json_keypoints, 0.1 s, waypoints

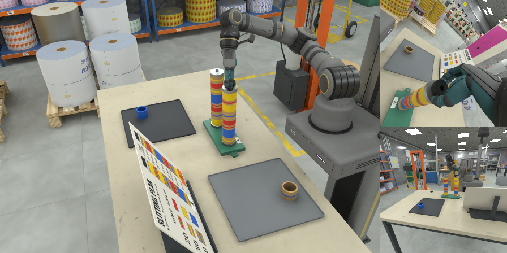R 361 -189 1070, 1 0 -100, 53 85 1, 39, tips 13 13 105, 17 64 105, 4 64 105. Base. Camera 824 749 1646, -25 -77 -59, -94 35 -5
{"arm": {"points": [359.9, -189.0, 1190.1, 345.4, -213.8, 1070.0, 376.3, -163.9, 1070.3], "thumb": [13.1, 13.1, 104.7], "index": [17.3, 64.3, 105.4], "middle": [3.8, 64.4, 105.4]}, "base": [0.0, 0.0, 0.000]}

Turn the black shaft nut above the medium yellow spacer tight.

{"arm": {"points": [360.1, -189.9, 1190.7, 349.0, -207.0, 1070.6, 371.1, -171.9, 1070.7], "thumb": [12.2, 16.4, 104.7], "index": [17.3, 59.3, 105.4], "middle": [3.8, 63.4, 105.4]}, "base": [-0.1, 0.5, 0.000]}
